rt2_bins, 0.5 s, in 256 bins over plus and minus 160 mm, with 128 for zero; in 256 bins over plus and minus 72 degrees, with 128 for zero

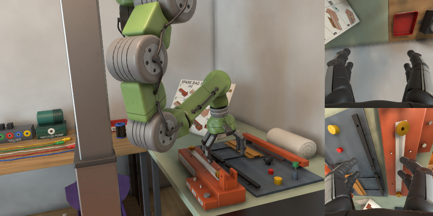R 312 -43 100, 16 11 -98, -98 15 -15, 97, tips 19 -57 147, 18 56 147, -18 56 146, -18 -56 147. L 184 770 329, 5 25 -97, -99 12 -2, 126, tips 18 74 147, 18 -74 147, -18 -74 147, -18 74 147. Base. Camera -116 -852 472, 25 94 -22, 96 -27 -6

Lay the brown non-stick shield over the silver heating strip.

0 177 177 124 133 120 134 132 128 139 128 128 111 115 128 112 115 128 144 115 128 128 128 128 128 128 0 128 128 128 128 128 128 128 128 128 128 128 128 128 128 128
